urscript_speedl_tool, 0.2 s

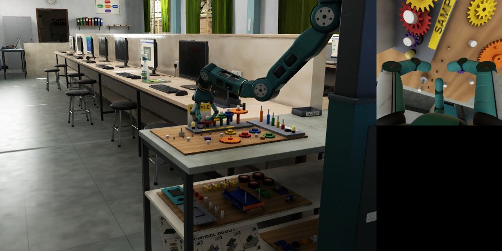R 61 395 1695, -3 100 2, 30 3 -95, 36, tips 0 -27 136, 23 13 137, -22 13 137. Base. Camera 1241, 0 24 97, 100 0 0

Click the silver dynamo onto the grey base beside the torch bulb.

speedl(in_tool([-0.225, -0.025, 0.034, 0.02, 0.03, -0.83]), a=5)
rq_move(194)
set_thumb([0.000, 0.000, 0.000])
set_index([0.000, 0.000, 0.000])
set_middle([0.000, 0.000, 0.000])
set_base([0.000, 0.000, 0.00])
